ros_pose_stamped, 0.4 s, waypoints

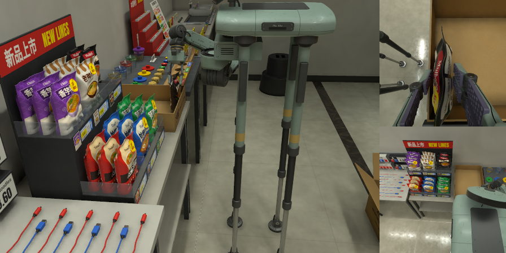R 430 -84 951, 0 50 -87, 100 -1 0, 39. Base. Camera 122 1597 1568, 13 -88 -46, -99 -13 -3
pose: {position: {x: 0.4299, y: -0.0837, z: 0.9513}, orientation: {x: -0.687, y: -0.680, z: -0.183, w: 0.181}}
gripper: {position: 0.0395}
base: {forward: 0.0000, left: 0.0000, turn_left: 0.000}

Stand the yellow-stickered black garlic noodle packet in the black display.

pose: {position: {x: 0.4293, y: -0.0582, z: 1.0406}, orientation: {x: -0.683, y: -0.684, z: -0.184, w: 0.180}}
gripper: {position: 0.0365}
base: {forward: 0.0000, left: -0.0003, turn_left: 0.000}
